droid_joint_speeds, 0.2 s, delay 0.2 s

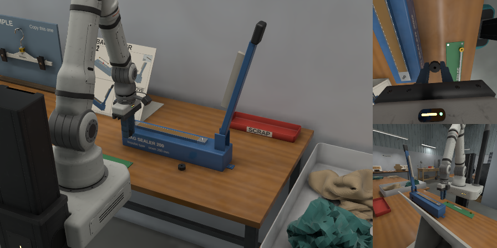R joints -6 20 141 -1 20 -82, 386 34 895, -1 -1 -100, -100 3 1, 25. Torso joints 521. Base. Camera -928 -828 1803, 78 38 -49, 43 -90 -1

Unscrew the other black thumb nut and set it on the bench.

[0.01, 0.38, -0.05, -0.06, -0.32, 0.05, 0.85, 0.000, 0.000, 0.000, 0.00]
